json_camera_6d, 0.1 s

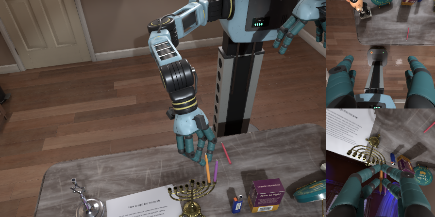R 95 125 672, 29 92 28, 80 -39 46, 0, tips 19 -6 130, 19 7 131, -19 10 131, -19 -9 131. L 398 -187 753, 7 75 66, -99 15 -6, 112, tips 19 66 131, 19 -66 131, -19 -66 131, -19 66 131. Camera 1609, -7 -75 -66
{"right": {"position": [0.095, 0.125, 0.672], "rotation": [-0.527, -0.091, 0.845, 0.799, -0.391, 0.457], "gripper": 0.000, "thumb": [0.019, -0.006, 0.130], "index": [0.019, 0.007, 0.131], "middle": [-0.019, 0.010, 0.131], "ring": [-0.019, -0.009, 0.131]}, "left": {"position": [0.398, -0.187, 0.753], "rotation": [0.142, 0.650, -0.746, -0.987, 0.147, -0.059], "gripper": 0.112, "thumb": [0.019, 0.066, 0.131], "index": [0.019, -0.066, 0.131], "middle": [-0.019, -0.066, 0.131], "ring": [-0.019, 0.066, 0.131]}}

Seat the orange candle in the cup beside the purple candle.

{"right": {"position": [0.097, 0.127, 0.667], "rotation": [-0.550, -0.160, 0.820, 0.796, -0.398, 0.456], "gripper": 0.000, "thumb": [0.019, -0.004, 0.130], "index": [0.019, 0.003, 0.129], "middle": [-0.019, 0.004, 0.130], "ring": [-0.019, -0.004, 0.129]}, "left": {"position": [0.398, -0.187, 0.753], "rotation": [0.142, 0.651, -0.746, -0.987, 0.147, -0.059], "gripper": 0.112, "thumb": [0.019, 0.066, 0.131], "index": [0.019, -0.066, 0.131], "middle": [-0.019, -0.066, 0.131], "ring": [-0.019, 0.066, 0.131]}}
